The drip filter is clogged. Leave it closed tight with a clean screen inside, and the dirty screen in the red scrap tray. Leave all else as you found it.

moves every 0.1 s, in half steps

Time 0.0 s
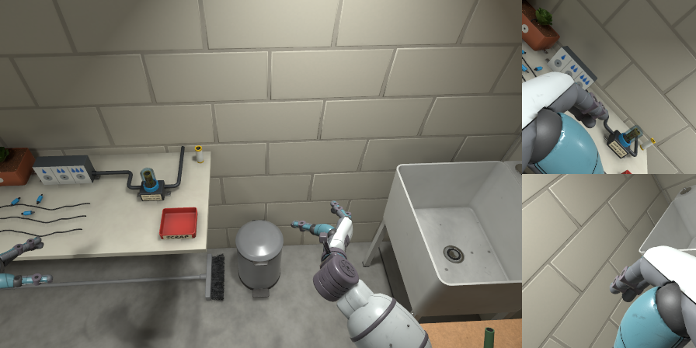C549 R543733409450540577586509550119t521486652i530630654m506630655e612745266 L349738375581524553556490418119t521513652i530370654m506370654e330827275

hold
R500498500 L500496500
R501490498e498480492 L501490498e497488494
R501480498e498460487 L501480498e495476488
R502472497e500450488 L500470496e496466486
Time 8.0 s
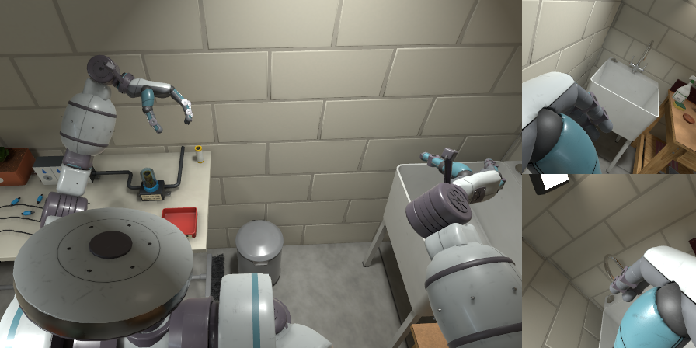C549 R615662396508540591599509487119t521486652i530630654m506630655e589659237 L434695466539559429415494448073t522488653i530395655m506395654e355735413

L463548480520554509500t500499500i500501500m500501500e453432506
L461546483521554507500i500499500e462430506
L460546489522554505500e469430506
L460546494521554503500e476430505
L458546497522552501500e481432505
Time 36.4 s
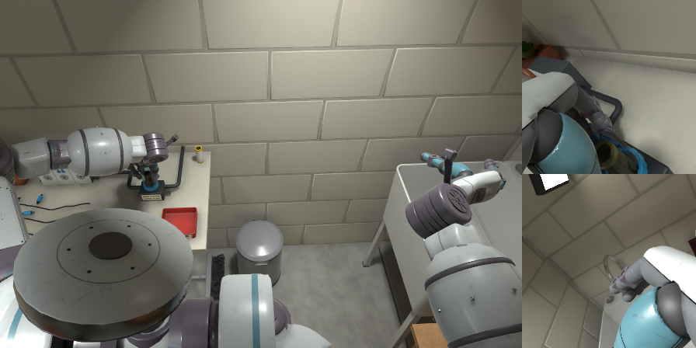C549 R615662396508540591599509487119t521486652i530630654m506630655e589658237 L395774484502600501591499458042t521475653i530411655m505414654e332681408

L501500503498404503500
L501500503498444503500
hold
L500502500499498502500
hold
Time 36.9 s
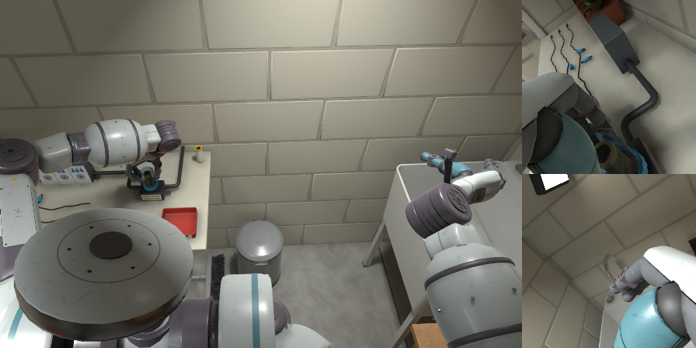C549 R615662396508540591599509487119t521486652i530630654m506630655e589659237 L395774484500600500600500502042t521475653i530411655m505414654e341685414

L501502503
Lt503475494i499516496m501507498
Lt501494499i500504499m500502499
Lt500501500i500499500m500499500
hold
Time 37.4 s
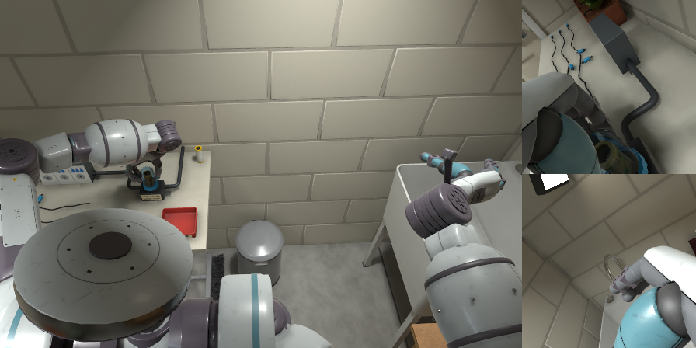C549 R615662396508540591599509487119t521486652i530630654m506630655e589659237 L395774484500600500600500502047t521477653i530409655m505412654e341685414

Lt501500500
Lt501500500i500499500m500499500
Lt501503500i500497500m500496500
Lt500506500i500492500m501491500
L500500500t500505500i500494500m501491500
Lt500502500i500498500m501496500
L500500500500508500500t500499500i500501500
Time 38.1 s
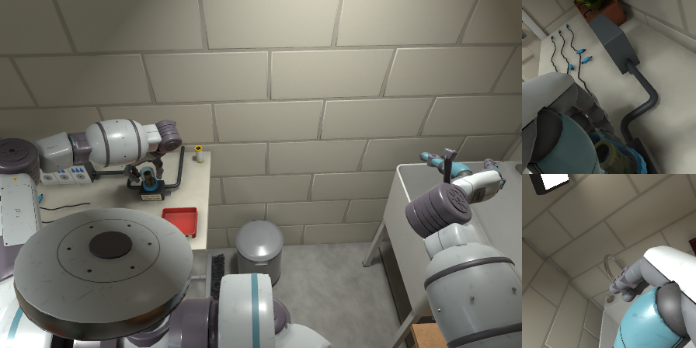C549 R615662396508540591599509487119t521486652i530630654m506630655e589659237 L395774485500600500600500502060t522483653i530402655m506402654e342685414

L500500500500532500500e482484488
L500500500500560500500
L500498500501584498500e442470463
L497504496499600497500
L499498497501606498500e416478442
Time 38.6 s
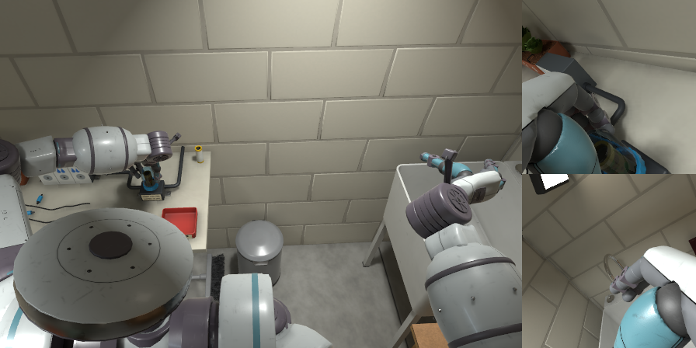C549 R615662396508540591599509487119t521486652i530630654m506630655e589659237 L395774485500600499584500446058t522481653i530403655m506403654e331680408

L499500497501608498500
L501500498502608497500e414490429
L500498500502606497500
L500496500502600497500e436496439
L498502499500592496500e454484451
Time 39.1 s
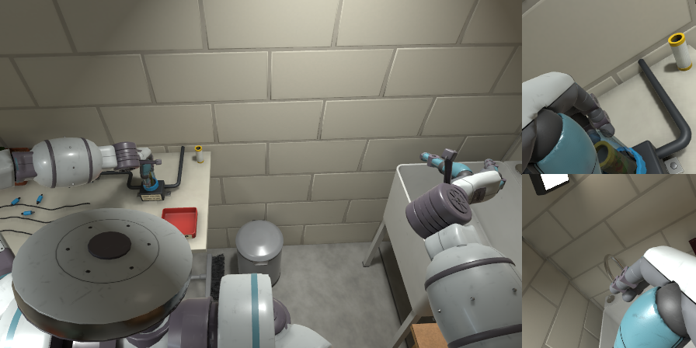C549 R615662396508540591599509487119t521486652i530630654m506630655e589659237 L396774484498600500504500400058t522481653i530403655m506403654e312677392

L498498499500576496500e477478471
L499496502500560496500
L500502500499552497500e494484490
L498496503501548498500
L499498502501546498500
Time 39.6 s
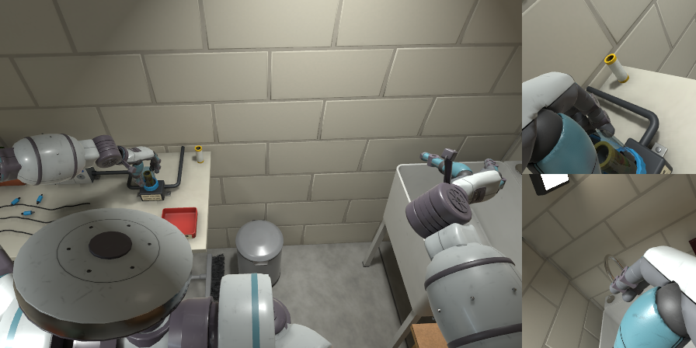C549 R615661396508540591599509487119t521486652i530630654m506630655e589659237 L395774484499600500449500414058t522481653i530403655m506403654e309672388

L500502500499546497500e483546493
L499500502499546497500
L497500501499546497500
L500498500501548498500
L500500500500554500500
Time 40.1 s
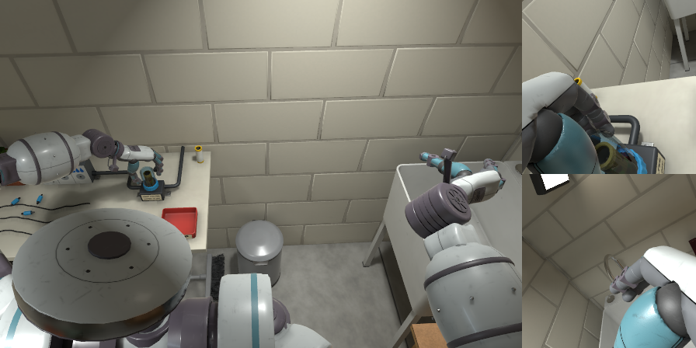C549 R615662396508540591599509487119t521486652i530630654m506630655e589658237 L395774484500600500418500442058t522481653i530403655m506403654e306685387

L500500500500564500500e517550523
L502502501500568500500
L502502501500578500500e542538544
L500502500499592502500
L499500502499602502500e580526570
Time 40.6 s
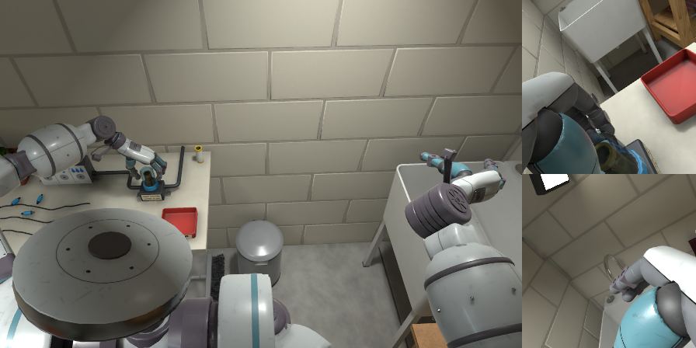C549 R615662396508540591599509487119t521486652i530630654m506630655e589658237 L395774484500600501400500506058t522481653i530403655m506403654e314696396

L502502501499606502500
R502502501 L502500501499608502500e602506575
L500502500500608504500
L501498503500608504500e601490561
L502500501499608506500
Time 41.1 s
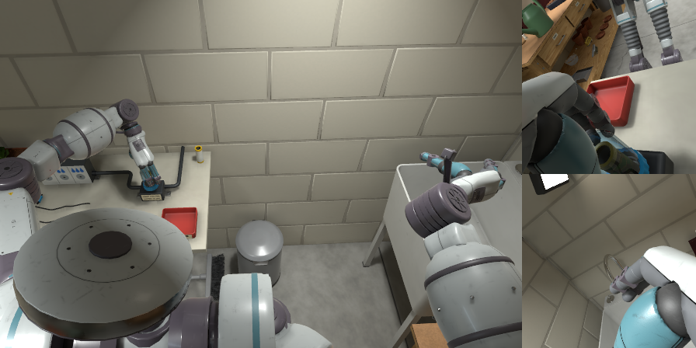C549 R615662396508540591599509487119t521486652i530630654m506630655e589658237 L395774484503600501449501586058t522481653i530403655m506403654e338699413

L499500502501608507500e581482540
L499498502502608505500
L499496502502580505500e540476518
L498498499501538507500
L496498503502510505500
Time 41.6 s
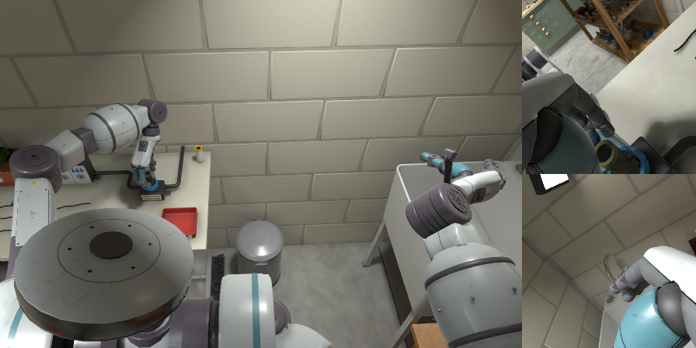C549 R615662396508540591599509487119t521486652i530630654m506630655e589659237 L395774484501600500522500598058t522481653i530403655m506403654e350695419

hold
L499500502
Lt500496500i500504500m500503500
Lt500493500i500507500m500507500
Lt500490500i500510500m500510500
